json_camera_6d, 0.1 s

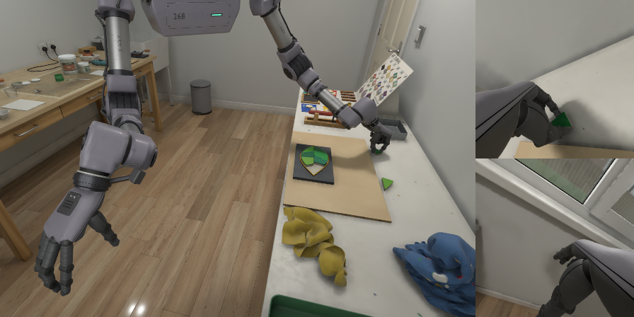R -275 192 515, 3 90 43, -42 41 -81, 96, tips 15 -12 123, 26 105 124, 5 106 125, -16 106 122, -40 102 103. L 596 -39 1185, 2 83 55, -96 16 -21, 6, tips 15 -32 125, 22 -63 125, 5 -43 73, -11 -40 65, -27 -38 59. Base. Camera 620, 2 -84 -55
{"right": {"position": [-0.275, 0.192, 0.515], "rotation": [0.908, 0.156, -0.388, -0.417, 0.407, -0.813], "gripper": 0.096, "thumb": [0.015, -0.012, 0.123], "index": [0.026, 0.105, 0.124], "middle": [0.005, 0.106, 0.125], "ring": [-0.016, 0.106, 0.122], "little": [-0.040, 0.102, 0.103]}, "left": {"position": [0.596, -0.039, 1.185], "rotation": [0.266, 0.530, -0.805, -0.964, 0.164, -0.211], "gripper": 0.006, "thumb": [0.015, -0.032, 0.125], "index": [0.022, -0.063, 0.125], "middle": [0.005, -0.043, 0.073], "ring": [-0.011, -0.040, 0.065], "little": [-0.027, -0.038, 0.059]}, "base": [0.000, 0.000, 0.000]}

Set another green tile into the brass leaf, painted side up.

{"right": {"position": [-0.275, 0.192, 0.515], "rotation": [0.908, 0.155, -0.388, -0.417, 0.407, -0.813], "gripper": 0.096, "thumb": [0.015, -0.012, 0.123], "index": [0.026, 0.105, 0.124], "middle": [0.005, 0.106, 0.125], "ring": [-0.016, 0.106, 0.122], "little": [-0.040, 0.102, 0.103]}, "left": {"position": [0.597, -0.042, 1.183], "rotation": [0.266, 0.530, -0.805, -0.964, 0.164, -0.211], "gripper": 0.000, "thumb": [0.016, -0.041, 0.122], "index": [0.021, -0.055, 0.122], "middle": [0.005, -0.043, 0.070], "ring": [-0.011, -0.040, 0.062], "little": [-0.027, -0.038, 0.056]}, "base": [0.000, 0.000, 0.000]}
